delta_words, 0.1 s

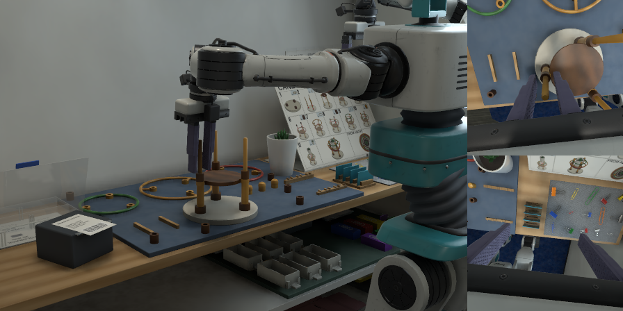R 378 248 1894, 0 100 0, 78 0 63, 128. L -80 406 1493, -6 100 7, 75 0 66, 32. Base. Camera 552, 0 25 97, 100 0 0

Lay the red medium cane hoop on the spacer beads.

R right 0 L left 8 up 40 away 10 ccw 2 B500500500
